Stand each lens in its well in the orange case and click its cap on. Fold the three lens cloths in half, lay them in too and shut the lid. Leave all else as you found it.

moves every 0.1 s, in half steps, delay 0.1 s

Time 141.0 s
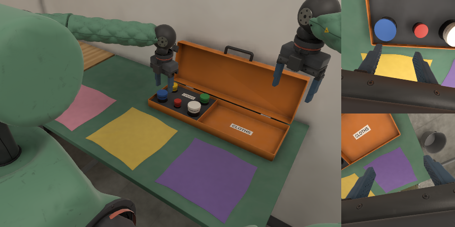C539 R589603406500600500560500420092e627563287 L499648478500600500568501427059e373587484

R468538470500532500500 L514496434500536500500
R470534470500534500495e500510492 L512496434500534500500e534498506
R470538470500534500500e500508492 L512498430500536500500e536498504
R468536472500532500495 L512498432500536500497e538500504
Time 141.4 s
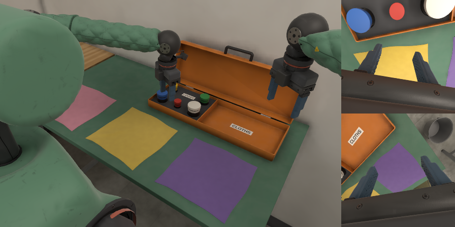C539 R583612401500600500540500408083e628566283 L502648465500600501548501412059e378586485

R468536472500532500500 L514496434498534500500e540502506
R470538472500534502496 L514498434498534500500e544502504
R470538472500534502500 L514498436500534500500
R468540470500534500495 L512500434500536500500
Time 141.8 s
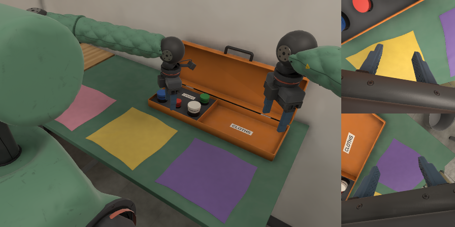C539 R577620395500600500517500401074e628567280 L505648451500600500524500403056e384585486

R468536472500534500500 L514496434500536500500
R468538472500534500495 L512500434498536500497
R468538470500534500500 L512498434498536500500
R468536470500534500496 L512498434500534500500
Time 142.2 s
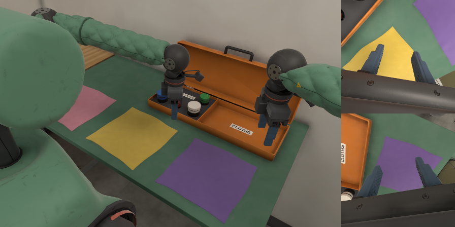C539 R571629389500600500493500400064e628570277 L508648438499600501499501400053e393585486

R468538472500534500500e502510500 L512498432500534500500e552498500
R468538472500532500495e502508502 L512498434500536500500
R468538472500532500500e502510502 L512498434500536500500
R468544472500534500496 L512500434500536500497
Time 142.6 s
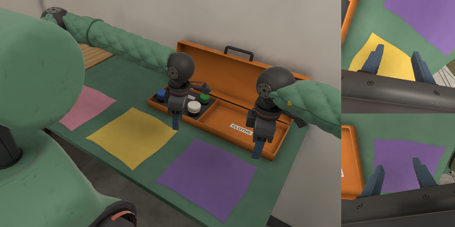C539 R565637383500600500469500405055e629572275 L511648424499600501474500403053e402584486

R470558472500532500500 L514512434498536500500
R474568476500528500500 L512526438498534500500
R480568484500522500500 L508542452498526500500
R486558490500514500500e504522516 L504548468500518498500
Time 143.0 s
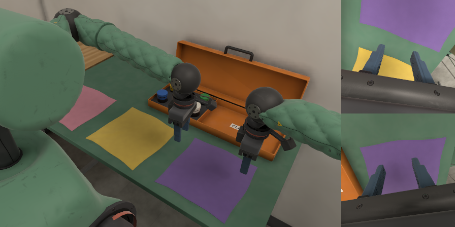C539 R560649378500600500449500414051e630576275 L514651411499600501451500413050e414586485

R492538496500506500500 L500536484500510498500
R494522496500504500500 L498524490500506500500
hold
hold
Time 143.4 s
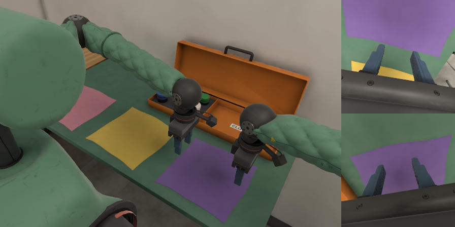C539 R558659377500600500443500418051e630580277 L515659407499600500443500418050e418591485

R498498500 L498498500
hold
hold
hold
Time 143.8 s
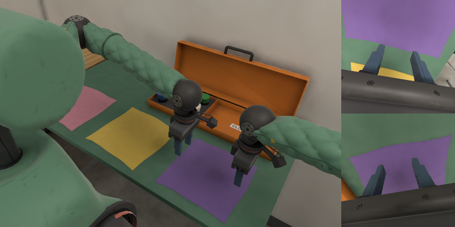C539 R558659377500600500443500418051e630580277 L515659406499600500443500418050e419591485

R496494500 L496496500
hold
R496494500
L498498500
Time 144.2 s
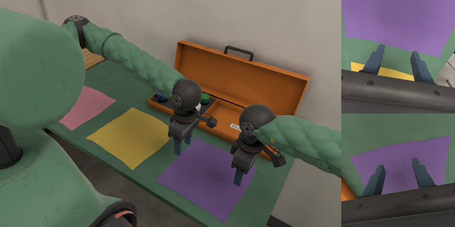C539 R558659377500600500443500418051e630580277 L515659407499600500443500418050e418591485

hold
hold
R496502498 L498502500
R498508498 L498508500
R498520498 L498518500
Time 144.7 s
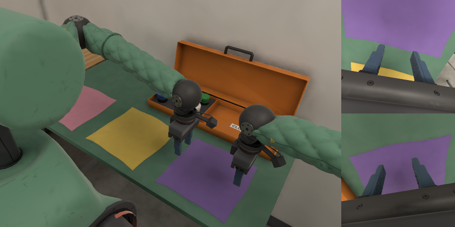C539 R558659377500600500443500418051e630580277 L515660407499600500443500418050e418591485

R500530498 L498528500
R500542498500500498500 L498540500500502498500e500526502
R502550496 L498548500
R500546496 L498544500
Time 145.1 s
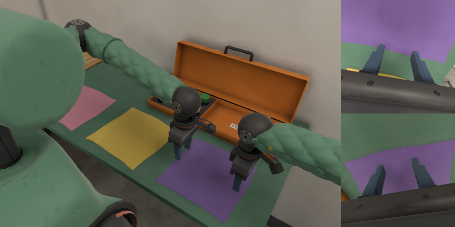C539 R558667376500600500443500418051e631583278 L515667407500600500442500418050e419595485

R500538496 L500536498
R500524498e500508510 L500524500
R498514498 L498514500
hold
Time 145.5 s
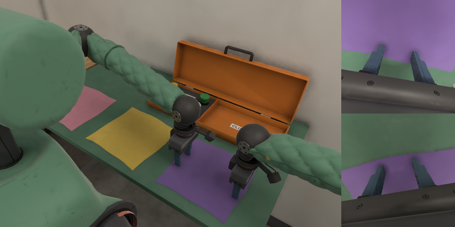C539 R559674376500600500443500418051e631587278 L516674407500600500442500418050e419600485

hold
R498498500500500500497
R498498500500500500496
R498498500500500500509
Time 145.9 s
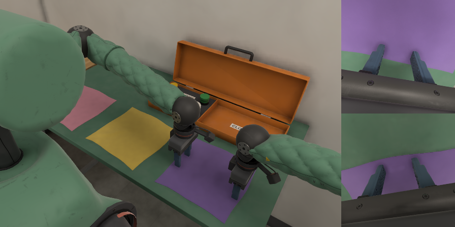C539 R559674376500600500443500418051e631586279 L515674407500600500442500418050e419600485

hold
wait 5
R498500500 L498500498
L498502498
R498502500 L498504500
